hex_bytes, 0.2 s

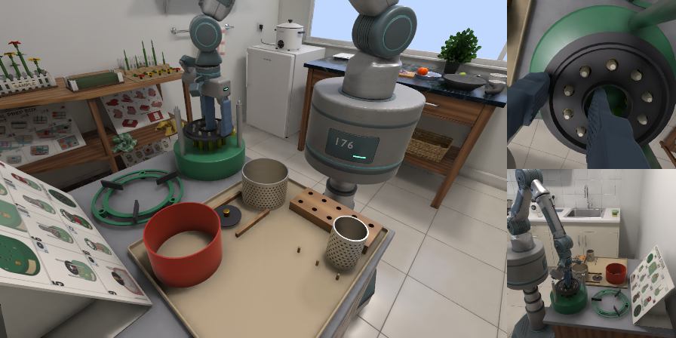R -114 325 693, 0 100 0, -80 0 60, 46. Base. Camera 454, 1 56 83, 100 -2 0

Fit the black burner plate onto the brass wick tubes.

8017FC813800800800924800800800
